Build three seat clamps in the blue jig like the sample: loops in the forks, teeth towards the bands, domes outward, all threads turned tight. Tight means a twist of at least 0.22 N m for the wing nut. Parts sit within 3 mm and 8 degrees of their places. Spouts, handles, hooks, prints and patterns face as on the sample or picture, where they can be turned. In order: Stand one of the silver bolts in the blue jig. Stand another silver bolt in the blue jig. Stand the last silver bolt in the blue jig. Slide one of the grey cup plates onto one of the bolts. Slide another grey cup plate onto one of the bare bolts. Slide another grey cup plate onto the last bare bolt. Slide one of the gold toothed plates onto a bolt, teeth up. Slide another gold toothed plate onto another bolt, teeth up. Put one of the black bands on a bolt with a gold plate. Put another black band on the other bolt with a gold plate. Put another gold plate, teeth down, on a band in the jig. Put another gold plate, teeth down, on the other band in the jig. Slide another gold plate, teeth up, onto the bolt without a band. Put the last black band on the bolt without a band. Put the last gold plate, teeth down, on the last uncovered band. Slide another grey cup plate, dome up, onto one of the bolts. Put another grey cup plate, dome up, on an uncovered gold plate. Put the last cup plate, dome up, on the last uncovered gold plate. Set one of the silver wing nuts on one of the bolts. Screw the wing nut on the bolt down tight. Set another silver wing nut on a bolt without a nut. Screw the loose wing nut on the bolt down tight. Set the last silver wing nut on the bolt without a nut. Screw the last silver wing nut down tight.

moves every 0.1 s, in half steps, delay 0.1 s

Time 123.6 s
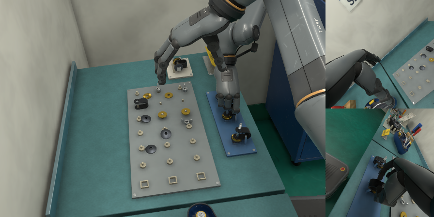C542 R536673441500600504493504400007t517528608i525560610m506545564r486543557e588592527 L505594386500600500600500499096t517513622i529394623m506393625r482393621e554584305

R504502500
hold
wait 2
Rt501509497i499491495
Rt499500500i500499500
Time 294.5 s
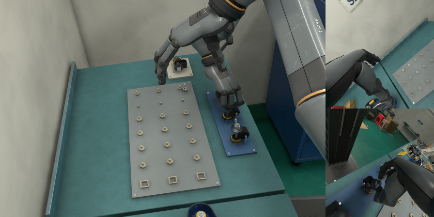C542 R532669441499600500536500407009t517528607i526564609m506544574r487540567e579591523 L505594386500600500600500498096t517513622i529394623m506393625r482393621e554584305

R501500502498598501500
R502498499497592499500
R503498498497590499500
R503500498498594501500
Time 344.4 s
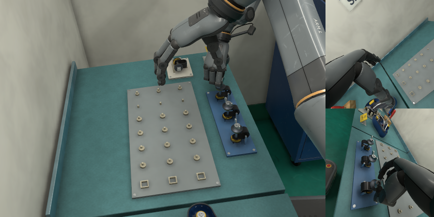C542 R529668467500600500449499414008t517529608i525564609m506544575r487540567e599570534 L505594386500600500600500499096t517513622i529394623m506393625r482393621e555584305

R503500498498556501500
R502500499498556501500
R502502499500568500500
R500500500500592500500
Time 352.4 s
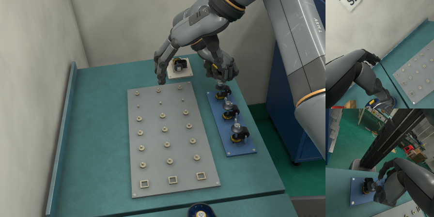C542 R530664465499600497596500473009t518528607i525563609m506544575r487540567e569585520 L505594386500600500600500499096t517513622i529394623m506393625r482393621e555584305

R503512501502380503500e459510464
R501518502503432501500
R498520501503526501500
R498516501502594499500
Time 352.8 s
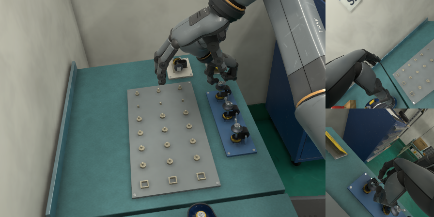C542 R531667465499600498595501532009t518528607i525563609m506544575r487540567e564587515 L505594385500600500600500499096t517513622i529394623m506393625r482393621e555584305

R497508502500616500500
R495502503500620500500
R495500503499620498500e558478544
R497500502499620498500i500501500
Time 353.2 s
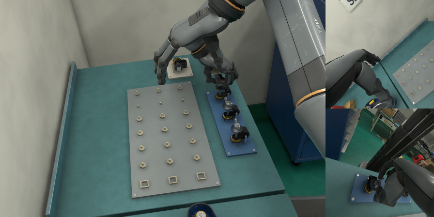C542 R530669465499600499587500451009t517528607i525563609m506544575r487540567e575586523 L505594386500600500600500498096t517513622i529394623m506393625r482393621e555584305

R497500502499620498500
R498500504499620498500t500501500
R499500506500620500500e572444535
R500500504500606500500
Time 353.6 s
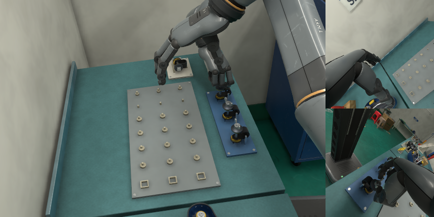C542 R529669466499600499529499404009t517528607i526564609m506544575r487540567e586580530 L505594386500600500600500498096t517513622i529394623m506393625r482393621e555584305

R501500502499584498500
R501500502500566500500
R501500502498560501500i500499501
R502500499498558501500e547508508
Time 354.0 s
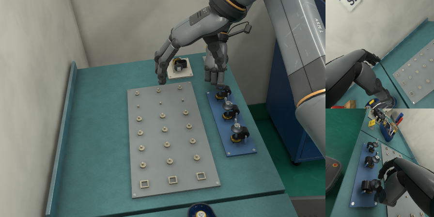C542 R529669467499600500461500408009t517529607i526564609m506544575r487540567e597570534 L505594386500600500600500499096t517513622i529394623m506393625r482393621e554584305

R503500498498558501500t501500501
R503500498498558501500
R502500499498558501500
R502502499500570500500i500500499e586598479
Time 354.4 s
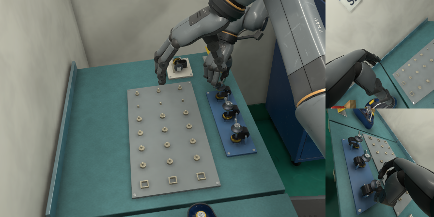C542 R530669467499600498426499432009t517528608i525564610m506544575r487540567e610579534 L506594386500600500600500498096t517513622i529394623m506393625r482393621e555584305

R501502502502594499500
R501500506502614499500t501501499
R503498505502622499500e571654399
R502496503501578502500
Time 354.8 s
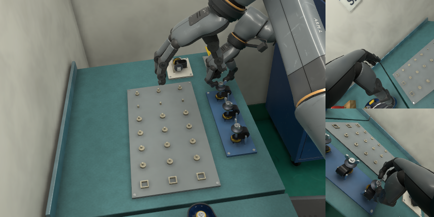C542 R530669467500600498400500496009t517529608i526564609m506544575r487540567e628609520 L506594386500600500600500499096t517513622i529394623m506393625r482393621e555584305

R499494498501486502500t501501499
R497494499503412501500e460392579
R497492499503384501500t501500500
R497490499500392500500t500499500
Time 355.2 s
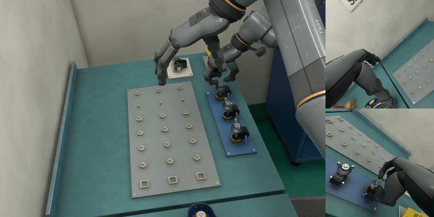C542 R530668467499600499403499477008t518529607i526564609m506544575r487540567e621594529 L506594386500600500600500499096t517513622i529394623m506393625r482393621e554584305

R497490499498416501500
R497492499498436501500
R498494501500444500500
R498494504500444500500
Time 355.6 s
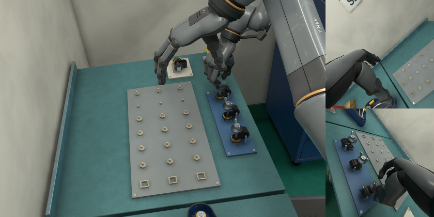C542 R530666466499600499432498426009t518529607i526564609m506544575r487540567e605573535 L505594385500600500600500499096t517513622i529394623m506393625r482393621e554584305

R498494504500444500500
R500494500500442500500
R501494494499442498500
R500492493499436498500
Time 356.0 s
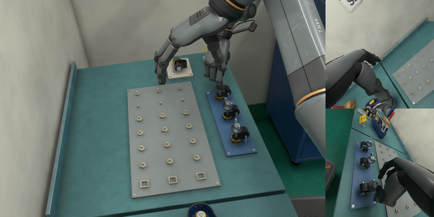C542 R529665467498600499468499405009t518528607i526564609m506544575r487540567e596569534 L505594386500600500600500499096t517513622i529394623m506393625r482393621e554584305

R501494494500414500500
R501498494500392500500
R501500494500382500500
R500500496500380500500
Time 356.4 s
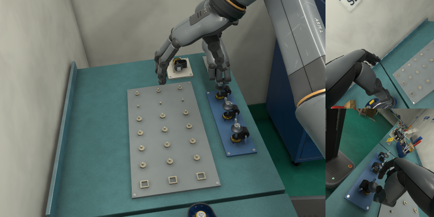C542 R530665466498600499523499403009t518528607i526564609m506544575r487540567e588576531 L506594386500600500600500498096t517513622i529394623m506393625r482393621e554584305

R502498496503382501500e422538455
R503498498503382501500
R504498500503382501500e432510455
R504502500503380501500
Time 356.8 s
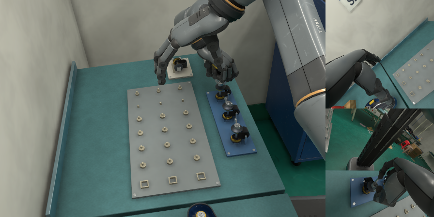C542 R530664465499600497594500465009t518528607i526564609m506544575r487540567e570585520 L505594386500600500600500499096t517513622i529394623m506393625r482393621e554584305

R504510502504380502500
R503516501504404502500
R500518500503488501500
R499518498502572499500e516504511
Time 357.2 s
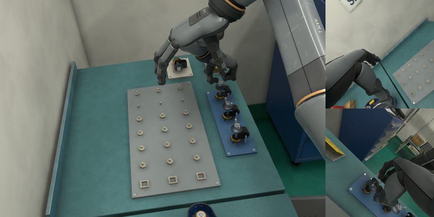C542 R531667465499600498594502535009t518528607i526564609m506544575r487540567e564587515 L505594386500600500600500499096t517513622i529394623m506393625r482393621e555584305

R498512501499612498500e536500527
R495504503499618498500e551500536
R497500502499618498500
R497500502500620500500
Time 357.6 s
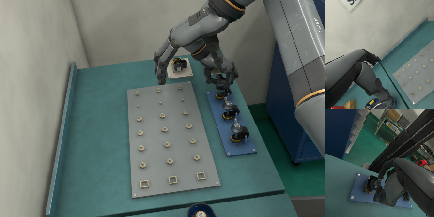C542 R530669465499600498591500459009t517528607i526564609m506544575r487540567e574587522 L505594386500600500600500498096t517513622i529394623m506393625r482393621e555584305

R497500502500620500500t500500501
R498500504499620498500e574458543
R498500504499620498500t500501501
R500500504499614498500
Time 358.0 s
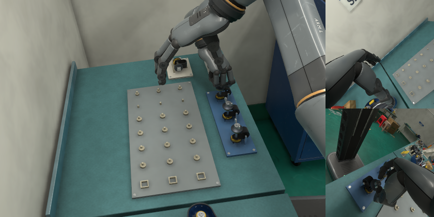C542 R529669466499600500527500404009t517528608i526564609m506544575r487540567e589579531 L505594386500600500600500498096t517513622i529394623m506393625r482393621e555584305

R502500503497594499500i500500501
R501500502498574501500
R500500500500564500500
R502502499500562500500e546510506
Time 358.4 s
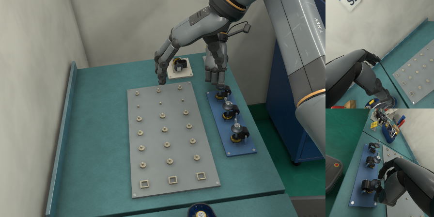C542 R529669467499600499469499405009t517529608i526564609m506544575r487540567e596573533 L506594386500600500600500499096t517513622i529394623m506393625r482393621e554584305

R503500498498560501500t501501499e566542504
R503500498498560501500
R502500499498562501500i500500499
R502500499500574500500t501500499e592604470
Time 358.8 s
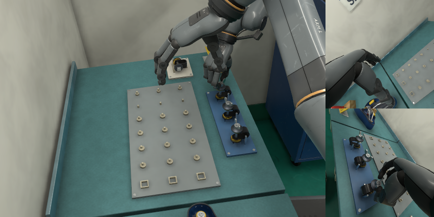C542 R530669467500600499427499432008t517529608i525564610m506544575r487540567e612583533 L506594386500600500600500499096t517513622i529394623m506393625r482393621e554584305

R501500502500596500500
R503498505501614502500
R504498507503620501500
R502498503502600499500e532610397
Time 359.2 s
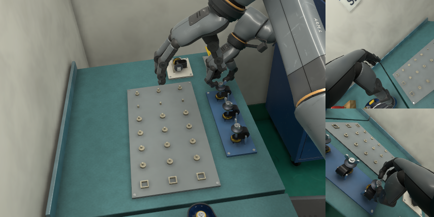C542 R531669467499600498400499496009t517529607i526564609m506544575r487540567e632613516 L506594386500600500600500498096t517513622i529394623m506393625r482393621e554584305

R500498500502554499500
Rt501501500i500499500
hold
hold
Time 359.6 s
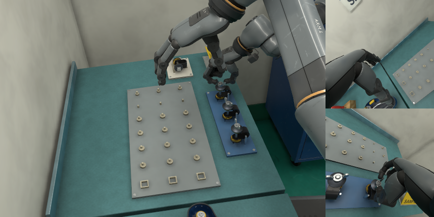C542 R531669467499600498405500530009t517528607i526564609m506544575r487540567e632619509 L505594385500600500600500499096t517513622i529394623m506393625r482393621e555584305

hold
Rt501501501
R499498498501474502500
R497494499501428502500
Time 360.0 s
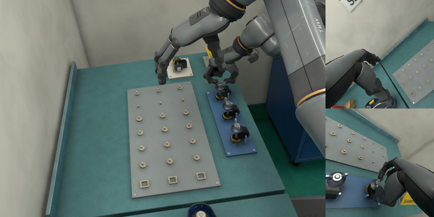C542 R531669467499600498404500528009t517529608i526564609m506544575r487540567e632617511 L505594386500600500600500499096t517513622i529394623m506393625r482393621e555584305

R497492499500394500500
R498492497498382501500t500500499e421344611
R498490497498392501500t499499499
R497490499498416501500
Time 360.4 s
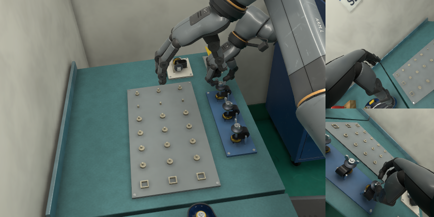C542 R530667467499600499411499455008t518529608i525563609m506544575r487540567e618589532 L506594386499600500600501499096t517513622i529394623m506393625r482393621e555584305

R497492499500434500500
R499494503500438500500
R499494506500438500500
R498494504500438500500e453478496
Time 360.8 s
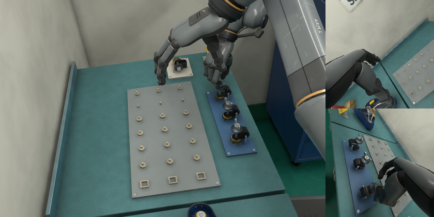C542 R530666466499600500440499420009t517529607i525563609m506544575r487540567e605574535 L505594385500600500600500499096t517513622i529394623m506393625r482393621e555584305

R501494497499436498500
R503492493499432498500
R500494493499412498500
R501498494500392500500
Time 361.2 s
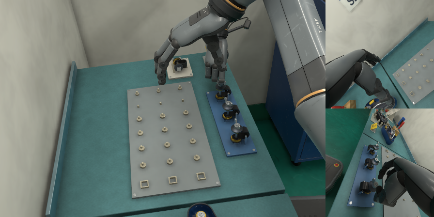C542 R529665467498600500490499401009t517528607i525563609m506544575r487540567e594576533 L505594386500600500600500499096t517513622i529394623m506393625r482393621e554584305

R501498494500382500500
R501498494500380500500
R502500496502380499500e419538454
R505500497502382499500
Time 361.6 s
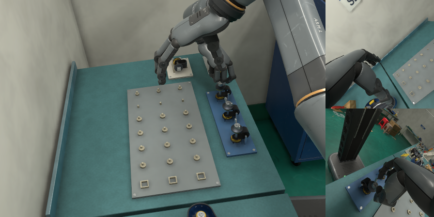C542 R530665466498600498560500420009t517528607i525563609m506544575r487540567e583585527 L505594386500600500600500499096t517513622i529394623m506393625r482393621e554584305

R505500497503380501500
R504502500503380501500
R503508501503380501500e449500464
R503514501503396501500e461494472
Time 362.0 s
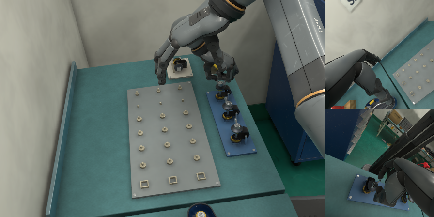C542 R531665465499600498600501505009t517528607i525563609m506544575r487540567e567589517 L505594386500600500600500499096t517513622i529394623m506393625r482393621e555584305

R502518499503478501500e489502490
R499518498500566500500e515508509
R497512502499610498500e535504525
R497504502499618498500e546494535
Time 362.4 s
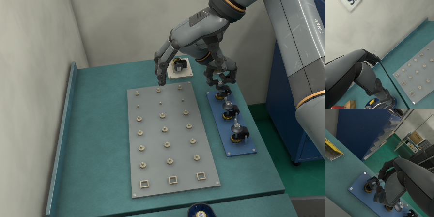C542 R531668465499600499599502514009t517528607i525563609m506544575r487540567e566590516 L505594385500600500600500499096t517513622i529394623m506393625r482393621e555584305

R497500502501620497500
R497500502499620498500
R498500501499620498500i500501500
R499500503499620498500e575456545
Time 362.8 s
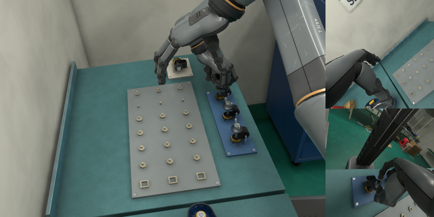C542 R530669466499600499567500426009t517528607i525564609m506544575r487540567e582586526 L505594386500600500600500498096t517513622i529394623m506393625r482393621e554584305

R499500503499620498500
R499500503499616498500
R499500503500598500500t501501501
R501500502498578501500
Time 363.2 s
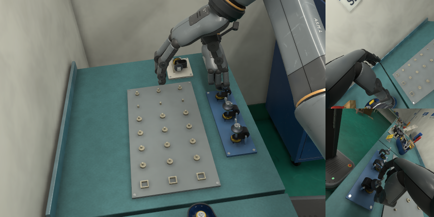C542 R529669466500600500498500400009t517528607i526564609m506544575r487540567e593578532 L505594386500600500600500498096t517513622i529394623m506393625r482393621e554584305

R501500502498568501500
R502500499498564501500e554512507
R502498496498564501500
R503500498498564501500i500499501e579566495
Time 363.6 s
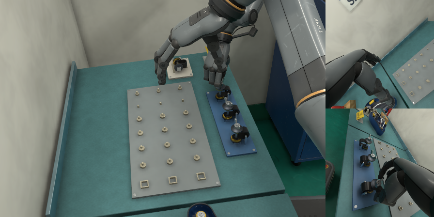C542 R529669467499600499443499418009t517529608i526564609m506544575r487540567e605577534 L505594386500600500600500499096t517513622i529394623m506393625r482393621e555584305

R502500499498566501500
R501500502500582500500i500499500
R502500503502604499500t501500499
R503500505502616499500
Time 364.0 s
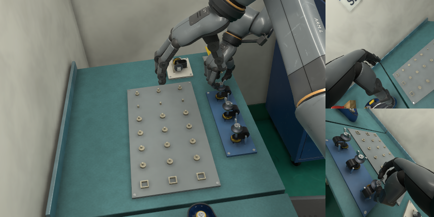C542 R530669467500600498408499460008t517529608i525564609m506544575r487540567e625600526 L505594386500600500600500499096t517513622i529394623m506393625r482393621e555584305

R503500505502618499500
R501496502503552501500
R499494498503458501500e485452545
R496492500501398502500i500500499
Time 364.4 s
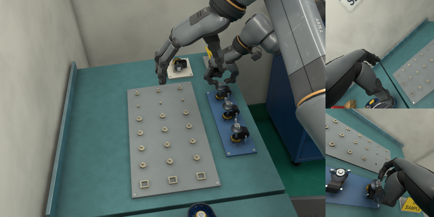C542 R531669467499600498401499517009t517528608i525564609m506544575r487540567e633616512 L506594385500600500600500499096t517513622i529394623m506393625r482393621e554584305

R497492499498382501500
R497490499498396501500
R497490499500420500500t499500500
R496492498500436500500
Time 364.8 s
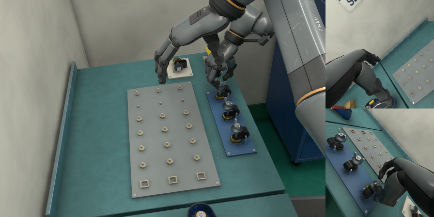C542 R530667467499600499421498439009t518529607i525564608m506544575r487540567e613582533 L505594386500600499600500499096t517513622i529394623m506393625r482393621e555584305

R498494501500440500500
R499494503500438500500
R499494503500436500500
R501494497498434501500
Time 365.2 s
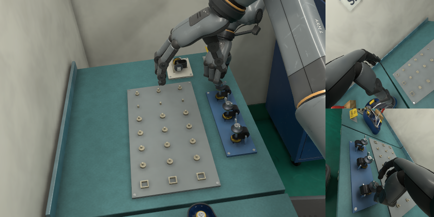C542 R529666467499600500456499410008t517529607i525564608m506544575r487540567e600572534 L505594386500600500600500499096t517513622i529394623m506393625r482393621e555584305

R500494493499428498500
R502494492499408498500
R500496493500390500500
R501498494500382500500
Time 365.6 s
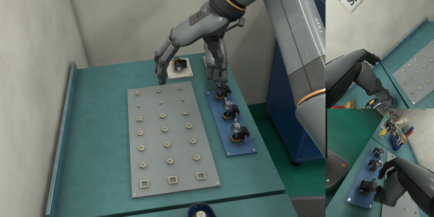C542 R530665466498600499514499401009t517529607i525564608m506544575r487540567e590580531 L506594386500600500600500499096t517513622i529394623m506393625r482393621e555584305

R501500494500380500500
R504500495500378500500
R504498495502378499500e422518455
R505498497503380501500
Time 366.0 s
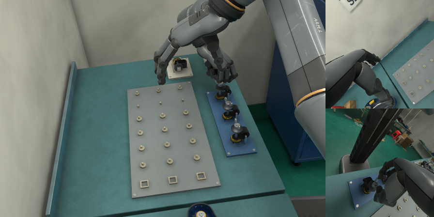C542 R530665465498600498585500447009t517529607i525564608m506544575r487540567e575588522 L505594386500600500600500499096t517513622i529394623m506393625r482393621e554584305

R504502500503380501500
R504510500503380501500
R504514500503408501500
R502518499502496499500
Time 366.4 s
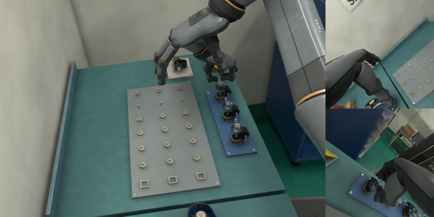C542 R531666465499600498596502529009t517529607i525564608m506544575r487540567e566591515 L505594386500600500600500499096t517513622i529394623m506393625r482393621e554584305

R499518498500576500500
R496510500499614498500
R497504502499618498500
R497500502499618498500
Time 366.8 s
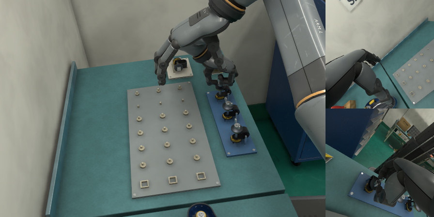C542 R530669465499600499597501477009t517529607i525564608m506544575r487540567e573592520 L505594386500600500600500499096t517513622i529394623m506393625r482393621e554584305

R497498499499620498500i500500501
R498498501499620498500
R498500504499620498500t501500501e577456544
R498500504499618498500
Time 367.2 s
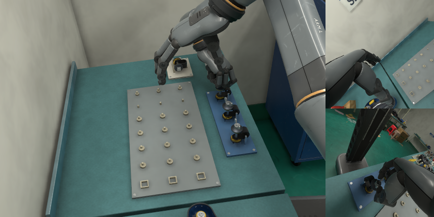C542 R530669466499600499545500411009t516528607i525564609m506544575r487540567e588586529 L505594386500600500600500498096t517513622i529394623m506393625r482393621e554584305

R499500503497614499500
R501500502498596501500t501501500
R501500502500578500500
R502502499498570501500e547492508
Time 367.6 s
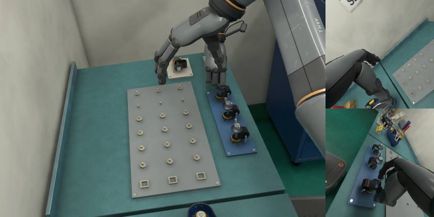C542 R529669467499600500471500404009t517529608i525564609m506544575r487540567e600576534 L506594386500600500600500498096t517513622i529394623m506393625r482393621e555584305

R502500496498570501500e571538500
R505500497498570501500e589570491
R503500501498572501500t501501499
R502500499500582500500
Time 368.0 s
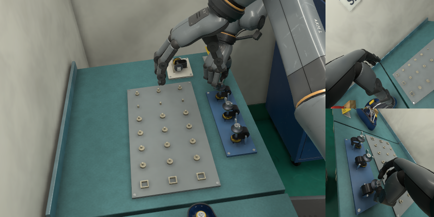C542 R530669467500600499433499426009t517529608i525564609m506544575r487540567e611583533 L505594386500600500600500499096t517513622i529394623m506393625r482393621e555584305

R501500502500602500500i500500499
R502498503503616501500
R503498505503622501500
R503498501502596499500
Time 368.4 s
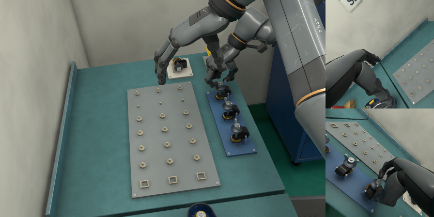C542 R530669467499600498400499498008t517529607i526564609m506544575r487540567e635618510 L506594386500600500600500499096t517513622i529394623m506393625r482393621e554584305

R502498499502548499500t501500500
hold
hold
hold
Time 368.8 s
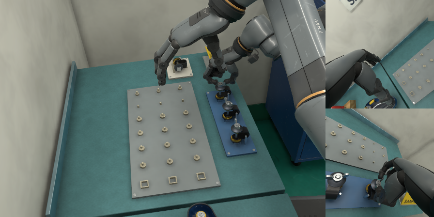C542 R531669467499600499405500530009t518529607i526564609m506544575r487540567e636623502 L505594386500600500600500499096t517513622i529394623m506393625r482393621e554584305

R500498500500492500500
R499496498500452500500t500503499i500498499
R496494498501408502500t501510496i499491496m500500497r500500497e476406609
R497490499499388503500t501514494i499488494
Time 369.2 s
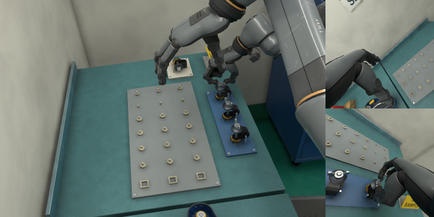C542 R531669467499600499401500516008t518529607i525564608m506544575r487540567e635620507 L506594385500600500600500499096t517513622i529394623m506393625r482393621e555584305

R497490499498386501500t501513495i499489495m500500497r500500497
R496490498498416501500t499493503i500506504m500500502r500500502
R497494499498462501500
Rt499491504
